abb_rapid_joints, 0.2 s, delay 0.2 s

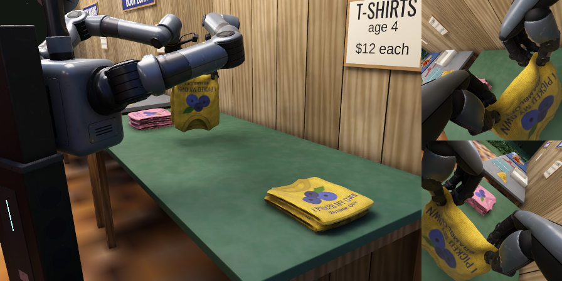R joints 91 57 -65 81 113 -69 -19, 657 -94 271, -2 0 -100, 44 90 -1, 3, tips 17 42 121, 25 61 124, 6 62 125, -13 56 121. L joints 118 44 -90 106 86 -94 115, 561 -10 275, 1 1 -100, -85 -53 -1, 3, tips 18 -40 122, 25 -59 125, 6 -59 125, -13 -53 122. Torso joints 565. Base. Camera -562 -904 441, 79 54 -29, 55 -83 -4
T_ROB_R: MoveAbsJ [91.3,56.8,-65.3,80.7,112.7,-69.2,-19.3], vmax, fine, tool0;
T_ROB_R: g_MoveTo 3.4;
T_ROB_R: Set_thumb [16.9,41.6,121.0];
T_ROB_R: Set_index [24.8,61.4,124.4];
T_ROB_R: Set_middle [5.6,61.6,124.5];
T_ROB_R: Set_ring [-13.4,55.8,121.1];
T_ROB_L: MoveAbsJ [117.7,43.6,-89.6,105.6,85.9,-94.0,115.0], vmax, fine, tool0;
T_ROB_L: g_MoveTo 2.6;
T_ROB_L: Set_thumb [18.0,-39.9,122.1];
T_ROB_L: Set_index [24.6,-59.4,124.8];
T_ROB_L: Set_middle [5.6,-58.7,124.8];
T_ROB_L: Set_ring [-13.1,-53.4,121.6];
Set_torso [565.1];
Set_base [0.0,0.0,0.0];

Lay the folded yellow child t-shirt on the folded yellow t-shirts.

T_ROB_R: MoveAbsJ [91.9,62.8,-68.1,90.4,106.5,-64.1,-2.8], vmax, fine, tool0;
T_ROB_R: g_MoveTo 0.6;
T_ROB_R: Set_thumb [19.7,61.3,111.9];
T_ROB_R: Set_index [23.8,45.4,118.3];
T_ROB_R: Set_middle [5.6,53.4,121.2];
T_ROB_R: Set_ring [-13.4,55.6,121.0];
T_ROB_L: MoveAbsJ [116.2,48.6,-89.8,108.5,81.9,-86.3,103.3], vmax, fine, tool0;
T_ROB_L: g_MoveTo 0.0;
T_ROB_L: Set_thumb [19.9,-63.8,111.0];
T_ROB_L: Set_index [23.7,-42.8,118.5];
T_ROB_L: Set_middle [5.6,-50.3,121.2];
T_ROB_L: Set_ring [-13.2,-52.6,121.3];
